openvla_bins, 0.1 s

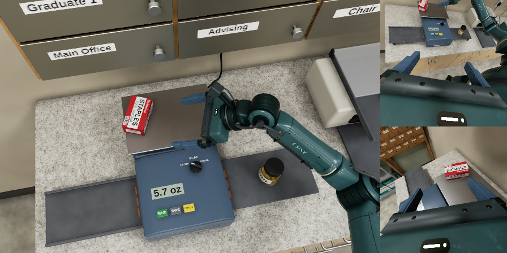R -20 -10 840, -85 10 52, 15 -89 43, 110. L -73 403 477, 21 -42 88, 98 16 -15, 110. Camera 999, 1 -44 -90

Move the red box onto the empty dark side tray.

117 122 140 128 132 128 255 128 128 128 128 128 128 255
